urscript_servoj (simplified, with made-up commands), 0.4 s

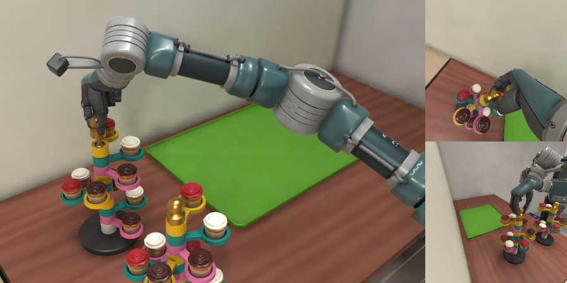R joints 112 29 -95 47 68 -89 66, 733 -296 294, 6 4 -100, 64 -77 0, 15, tips 15 31 124, 23 61 126, 5 62 126, -10 43 56, -22 41 51. Torso joints 575. Base. Camera 402 429 778, 12 -82 -56, -98 -17 4
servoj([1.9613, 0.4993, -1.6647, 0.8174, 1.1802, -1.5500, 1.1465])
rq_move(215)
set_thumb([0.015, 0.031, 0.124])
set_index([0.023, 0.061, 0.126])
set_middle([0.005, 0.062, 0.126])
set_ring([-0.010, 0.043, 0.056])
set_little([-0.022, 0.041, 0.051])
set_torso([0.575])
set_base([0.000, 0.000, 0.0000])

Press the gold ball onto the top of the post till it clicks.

servoj([1.9535, 0.4715, -1.6992, 0.8186, 1.1385, -1.5657, 1.1398])
rq_move(254)
set_thumb([0.016, 0.051, 0.117])
set_index([0.022, 0.051, 0.123])
set_middle([0.005, 0.050, 0.120])
set_little([-0.021, 0.041, 0.051])
set_base([0.000, 0.000, 0.0001])
